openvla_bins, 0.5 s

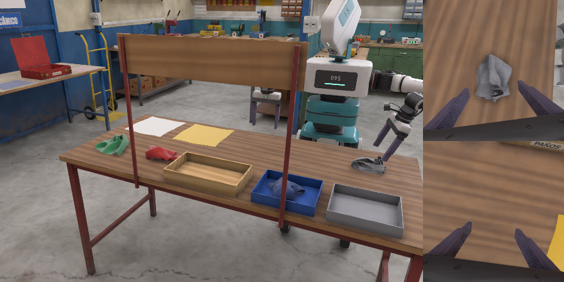R 267 -82 1658, 0 92 39, -90 -17 39, 102. L 764 44 1500, -28 80 52, 13 -50 85, 114. Base. Camera 1523, 0 -92 -39

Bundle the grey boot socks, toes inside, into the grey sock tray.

128 128 128 128 128 128 203 112 125 137 105 176 146 251 128 128 128
